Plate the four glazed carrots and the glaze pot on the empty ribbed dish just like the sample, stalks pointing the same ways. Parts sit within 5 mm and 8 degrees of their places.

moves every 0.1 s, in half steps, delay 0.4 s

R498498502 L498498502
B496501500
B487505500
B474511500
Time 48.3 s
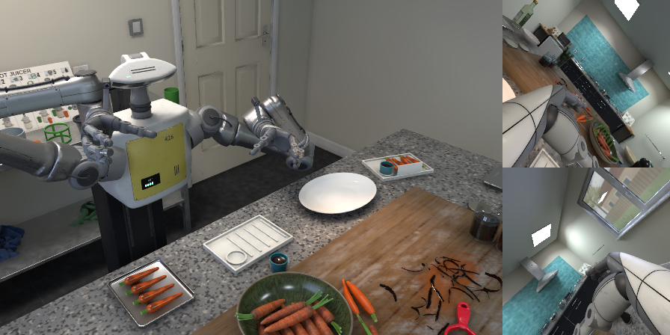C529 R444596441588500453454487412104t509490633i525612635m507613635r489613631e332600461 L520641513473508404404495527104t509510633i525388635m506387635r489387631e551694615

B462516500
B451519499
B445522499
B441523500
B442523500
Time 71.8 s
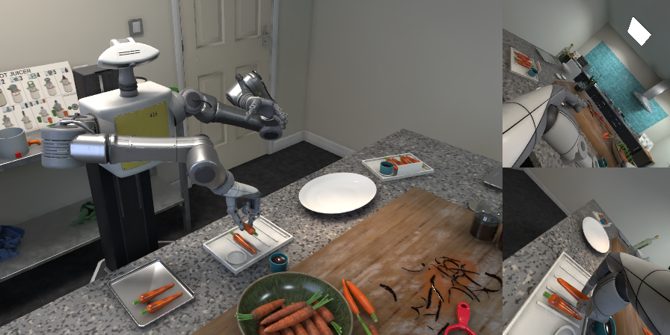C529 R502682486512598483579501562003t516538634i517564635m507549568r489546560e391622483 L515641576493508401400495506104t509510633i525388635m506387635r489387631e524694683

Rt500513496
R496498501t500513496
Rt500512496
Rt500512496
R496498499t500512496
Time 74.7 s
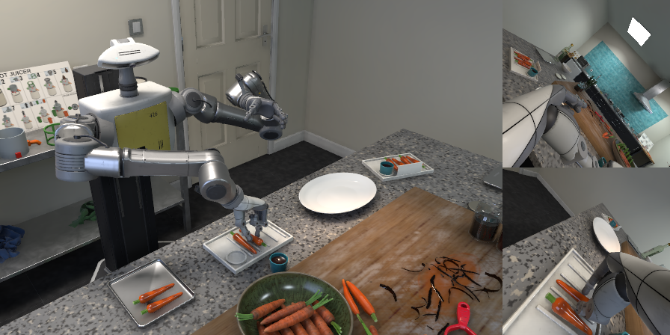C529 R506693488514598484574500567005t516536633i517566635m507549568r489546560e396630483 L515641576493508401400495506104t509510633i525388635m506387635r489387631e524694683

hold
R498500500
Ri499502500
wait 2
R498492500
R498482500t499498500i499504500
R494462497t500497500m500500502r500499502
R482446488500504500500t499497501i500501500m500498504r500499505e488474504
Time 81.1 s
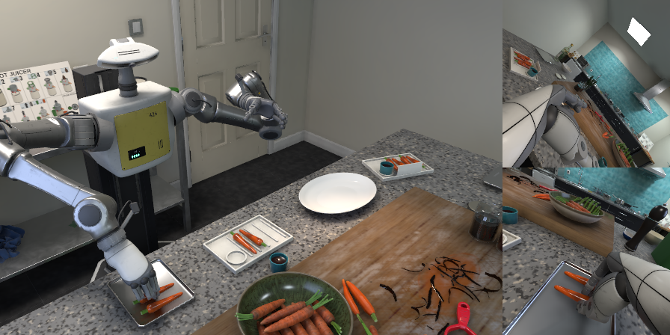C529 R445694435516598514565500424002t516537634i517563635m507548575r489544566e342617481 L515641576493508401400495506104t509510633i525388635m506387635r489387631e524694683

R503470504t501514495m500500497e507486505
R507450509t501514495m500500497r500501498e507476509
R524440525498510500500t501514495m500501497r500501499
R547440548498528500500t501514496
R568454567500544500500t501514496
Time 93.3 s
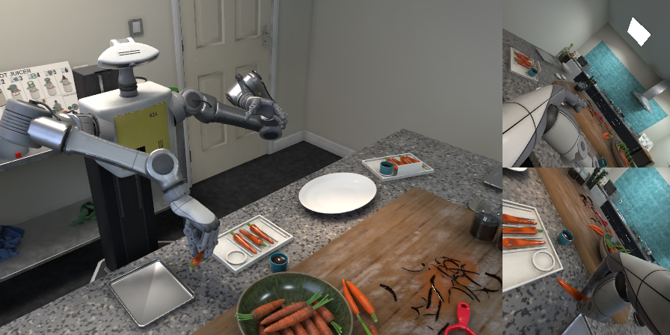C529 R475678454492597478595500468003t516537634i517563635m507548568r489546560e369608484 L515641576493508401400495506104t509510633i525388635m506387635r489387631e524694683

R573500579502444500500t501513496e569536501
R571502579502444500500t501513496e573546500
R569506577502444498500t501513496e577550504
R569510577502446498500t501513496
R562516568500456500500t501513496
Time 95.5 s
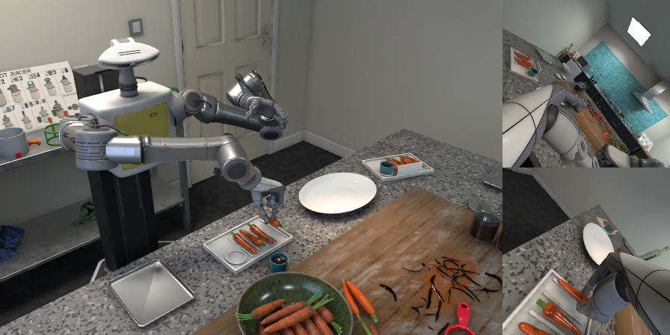C529 R518686499515597483575500566003t516537634i517563635m507548568r489546560e406626489 L515641576493508401400495506104t509510633i525388635m506387635r489387631e524694683

R498522498t501513496
R496528499t501513496e506514499
R496526501t501513496e508510501
R498518502t501513496
R498512502t501510497i502490497
R496504501t500503499i500497499
Rt500499500i500501500
hold
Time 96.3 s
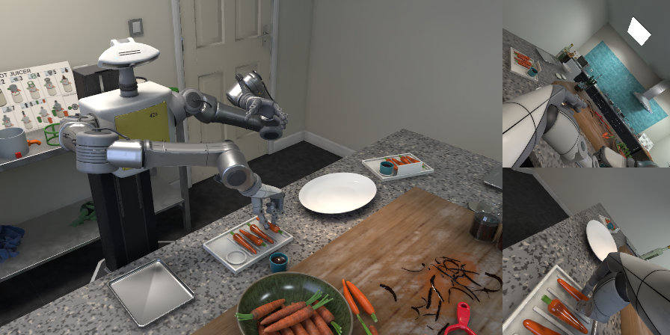C529 R518691499515597483575500566003t516537634i517563635m507548568r489546560e407628489 L515641576493508401400495506104t509510633i525388635m506387635r489387631e524694683

Rt500499500i500501500
hold
Rt500499500i500501500
hold
hold
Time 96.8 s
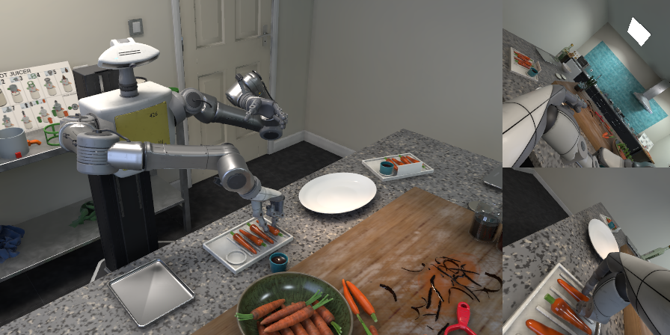C529 R518693499515597483575500566005t516535634i517565635m507548568r489546560e407629489 L515641576493508401400495506104t509510633i525388635m506387635r489387631e524694683

hold
R498494500
R498486500t500499500i500501500
R498468498t499495500i499505500m500499503r500499503
R497454494t499492500i499509500m500499505r500498506
R497444476499502496500t498490500i499512500m500497506r500498508
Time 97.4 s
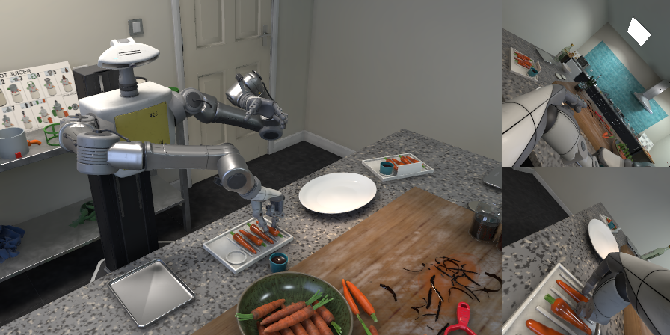C529 R518693499515597483575500566007t516534634i517566635m507548568r489546560e407629489 L515641576493508401400495506104t509510633i525388635m506387635r489387631e524694683

R500444454497504494500t498489500i500512500m499499507r500498507
R501458433497504490500t498489500i500512500m499500505r500499505e496500499
R501474421496506488500t498488500i500511500m499501506
R502488415496506486500t499491500i500509500
R502498415494506487500t499494500r500500501
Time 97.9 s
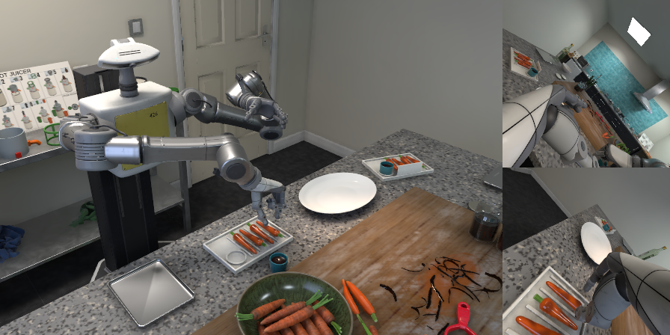C529 R518684497516597483575499566017t515527634i516574635m507547572r489544566e406626489 L515641577493508401400495506104t509510633i525388635m506387635r489387631e524694683

R503504417494506487500
R502510423494506489500
R499520437495506491500e512530496
R500524456e512524502
R499520476497502496500
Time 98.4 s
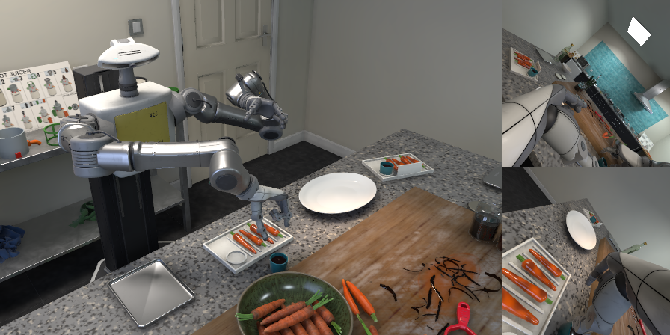C529 R520678477524595479578494562040t512512634i516590635m506547580r489543571e404629487 L515641576493508401400495506104t509510633i525388635m506387635r489387631e524694683

R499512492
R496504499
R496502501
hold
hold
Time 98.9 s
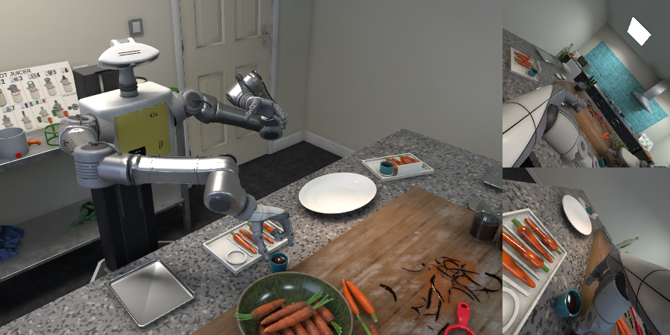C529 R522683462530592475580490560041t512511634i516590635m506547580r489543571e406636486 L515641576493508401400495506104t509510633i525388635m506387635r489387631e524694683

hold
hold
hold
R496496503
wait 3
R498514500
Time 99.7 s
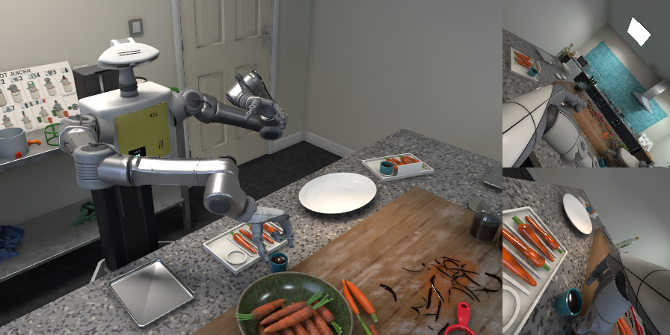C529 R522684462530592475580490560041t512511634i516590635m506547580r489543571e406636486 L515641576493508401400495506104t509510633i525388635m506387635r489387631e524694683

R498528500t500502500i500498500
R498534500t500503500i500497500
R496530501t500508500i500493500m500500498r500500498
R496522501t500501500i500498500m501500500r501500500
R496516501t500501500i500498500
Rt499500500i500497500m500500501r500500501
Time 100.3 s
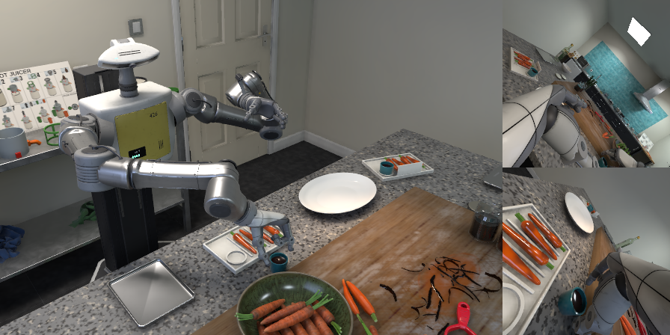C529 R522688462530592475580490560040t512512634i516590635m506547580r489543571e406638486 L515641576493508401400495506104t509510633i525388635m506387635r489387631e524694683

Rt500506499i501491499m500500498r500501498
Rt500499500i500499500m499500500r499500500
Rt500501500i500498500m500500501r500500501
Rt500503500i499502500
Rt501504500
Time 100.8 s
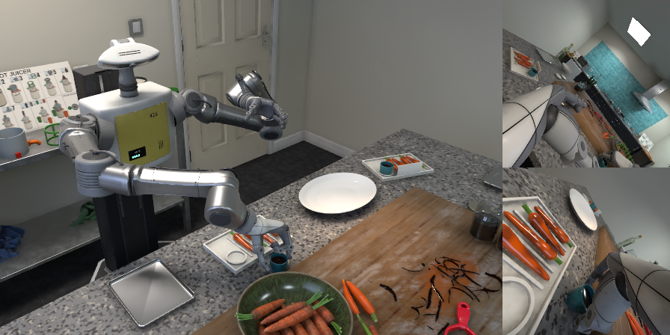C529 R522693462530592475580490560035t513515634i516585635m507547580r490543571e406641485 L515641576493508401400495506104t509510633i525388635m506387635r489387631e524694683

Rt501505500i500501500
Rt501505500
hold
Rt500501500i500499500
Rt500505499i500493499m500500498r500500498
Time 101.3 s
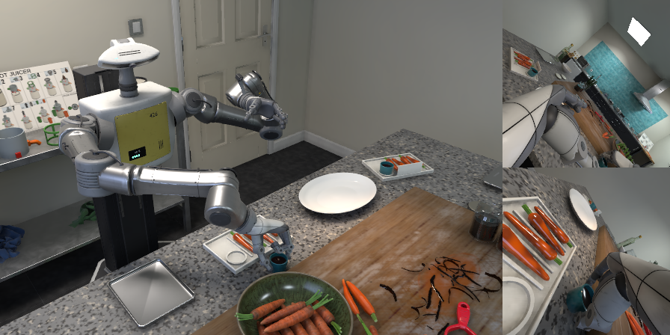C529 R522693462530592475580490560028t514520634i516582635m507547580r489543572e406641485 L515641576493508401400495506104t509510633i525388635m506387635r489387631e524694683

Rt500511498i501487498m500500496r500500497
Rt501514497i502485498r500500497
Rt501513497i502487498m500500496r500500497
Rt501515497i502486498m500500497r500500497
Rt501514497m500500497r500500497
Rt501514497m500500497r500500497
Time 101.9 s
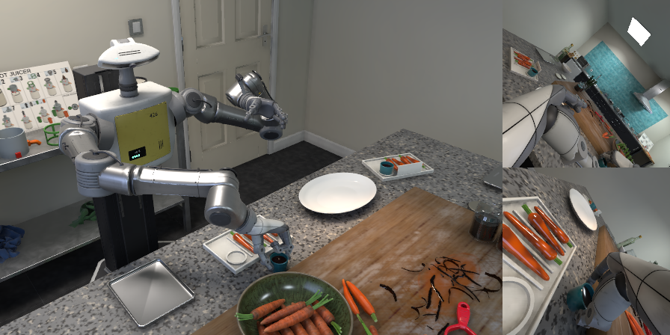C529 R522693462530592475580490560025t514523634i516581635m507547579r489544570e406641485 L515641576493508401400495506104t509510633i525388635m506387635r489387631e524694683

Rt501514497m500500497r500501497
R496492503t501514497i501486497m500500497r500501497
R496484503t501514497m500500497r500501497
R496466501t501514497m500501497e503484508
R490452503t501514497r500501498e501476504
R471442510t501514497m500501498e475464495
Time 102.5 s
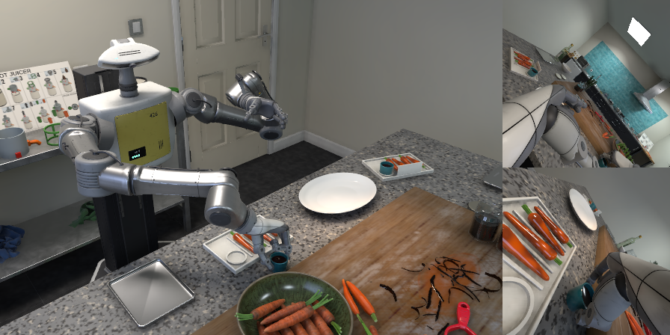C529 R522693462530592475580490560024t514524634i517580635m507547572r489544564e406641485 L515641576493508401400495506104t509510633i525388635m506387635r489387631e524694683

R450442515t501514497m500501499r500502499
R430456520t501514497
R416476524t501514497
R412494524t501514497e412476480
R416506524t501514497e419480485
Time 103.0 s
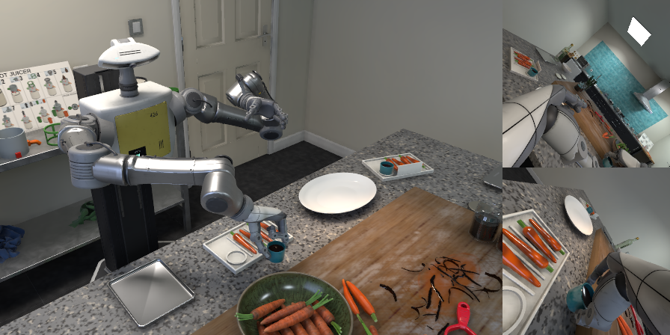C529 R519683463530592475580490560024t514523634i517580635m507548568r489546561e403635484 L515641576493508401400495507104t509510633i525388635m506387635r489387631e524694683

R432514521t501515497
R450522515t501515497
R471524508t501514497
R488516504t501514497
R496506503t501515497
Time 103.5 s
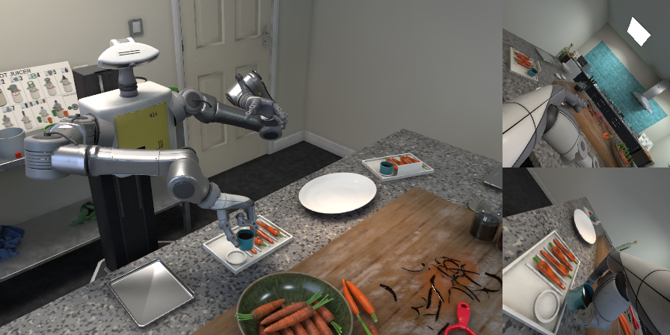C529 R498679469530592474580490560025t514523634i517580635m507549568r489547560e380626479 L515641576493508401400495507104t509510633i525388635m506387635r489387631e524694683

hold
hold
hold
R498510500
R498524500
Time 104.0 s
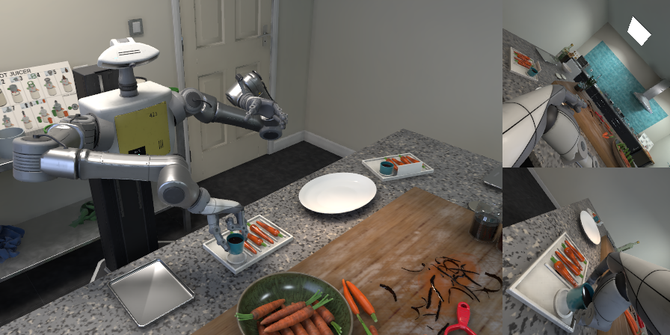C529 R494684470530592475580490560025t514523634i517580635m507549568r489547560e374627477 L515641576493508401400495506104t509510633i525388635m506387635r489387631e524694683

R498530500
R498526500
R498516500
R498510500
hold
R498502502t501511498i500490498
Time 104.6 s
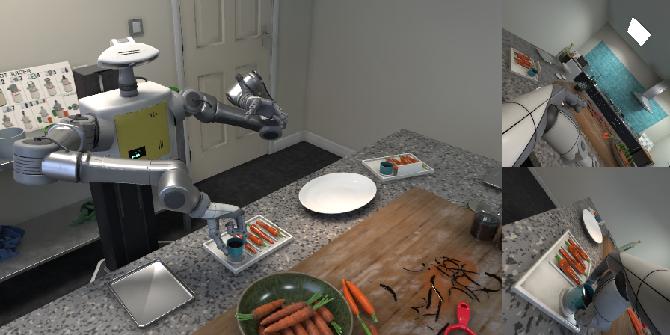C529 R494688470530592475580490560025t514523634i517580635m507549568r489547560e374629477 L515641576493508401400495506104t509510633i525388635m506387635r489387631e524694683

R498500502t500504500i500497500
Rt500499500i501500500
Ri501500500
Rt500499500i500501500
hold
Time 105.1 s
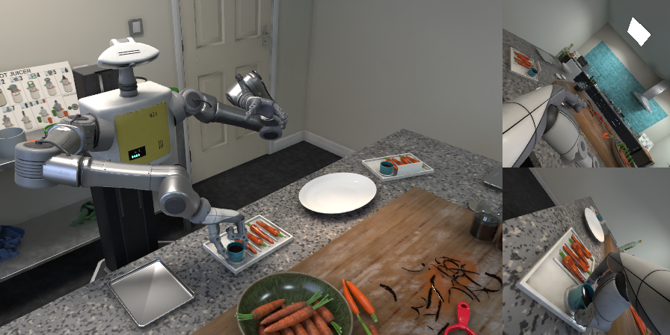C529 R494691470530592475580490560025t514523634i517580635m507549568r489547560e374630476 L515641576493508401400495506104t509510633i525388635m506387635r489387631e524694683

Rt500497500i500503500
Rt499493500i500506500m500499504r500499503
Rt499494500i500505500m500499506r500497506
Rm500500506r500497507
Rm500500507r500498507
Rm500500506
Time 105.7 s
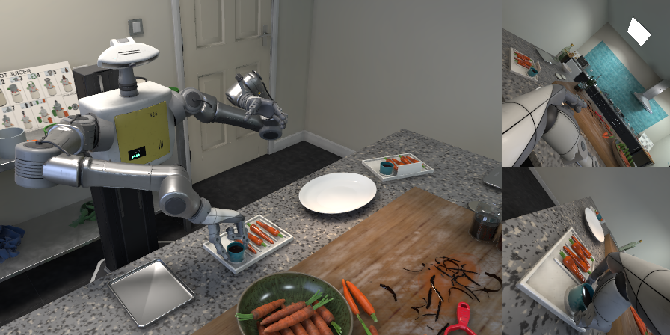C529 R494691470530592475580490560029t514521634i517582635m507549568r489547560e374631476 L515641576493508401400495506104t509510633i525388635m506387635r489387631e524694683

Rm500499505r500500503
Rr500500502
hold
Rm500500501
hold
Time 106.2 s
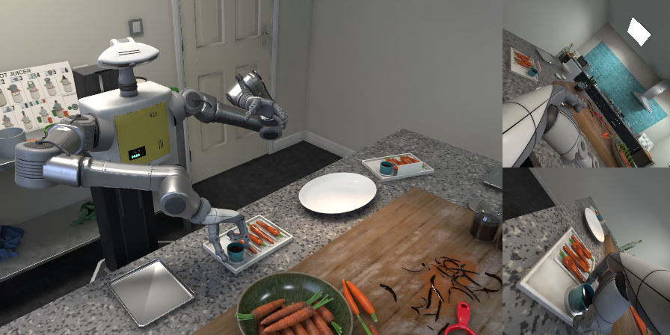C529 R494691470530592475580490560037t513515634i517587635m507548578r489543570e374631476 L515641576493508401400495506104t509510633i525388635m506387635r489387631e524694683

hold
R498492500e506494503
R498482500
R498462502
R496442503
R492422501
R486408500e493466509
R470408500e479462509
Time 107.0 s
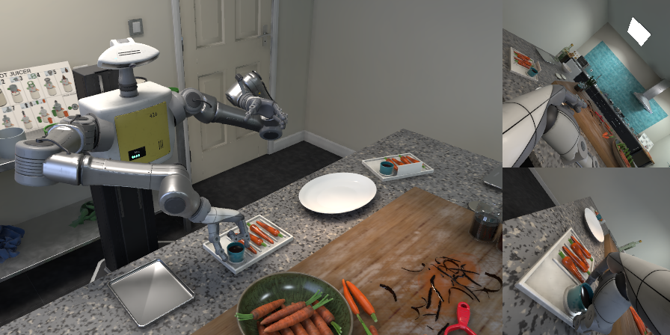C529 R494690470530592475580490560036t513515634i517587635m507547580r489543571e375629477 L515641576493508401400495506104t509510633i525388635m506387635r489387631e524694683

R454420500e463470507
R441452498e452484503
R439482496
R455498496
R473502498
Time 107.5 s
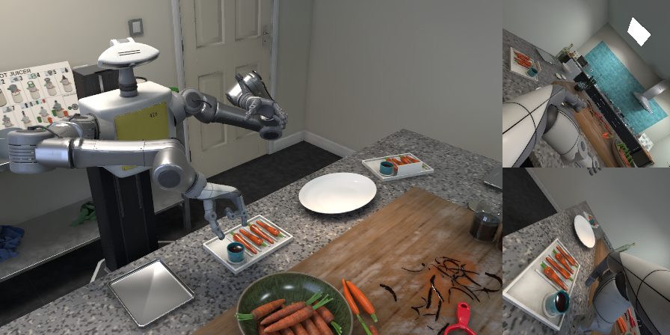C529 R492673470530592475580490560036t513515634i517587635m507547580r489543571e371621479 L515641576493508401400495506104t509510633i525388635m506387635r489387631e524694683

R488500502
hold
hold
hold
hold
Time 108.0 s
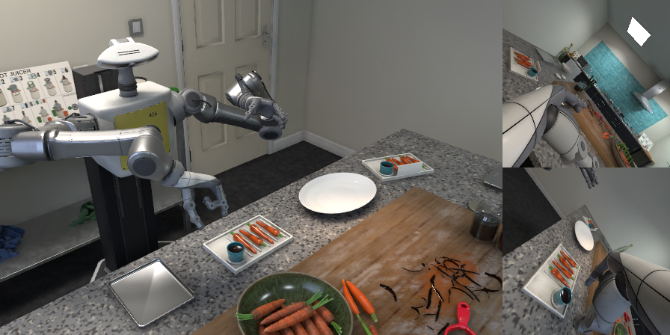C529 R479664469530592475580490560036t513515634i517587635m507547580r489543571e359619479 L514641576493508401400495506104t509510633i525388635m506387635r489387631e524694683

hold
hold
hold
hold
hold
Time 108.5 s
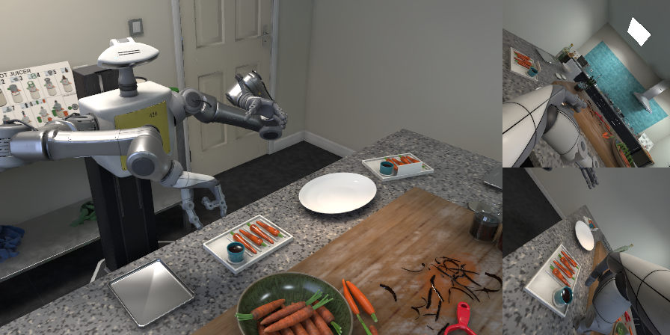C529 R479664469530592475580490560036t513515634i517587635m507547580r489543571e359619479 L515641576493508401400495506104t509510633i525388635m506387635r489387631e524694683

hold
hold
hold
hold
hold
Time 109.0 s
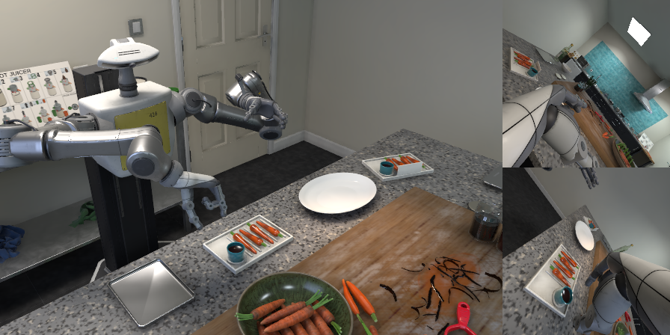C529 R479664469530592475580490560036t513515634i517587635m507547580r489543571e359619479 L515641576493508401400495506104t509510633i525388635m506387635r489387631e524694683

done
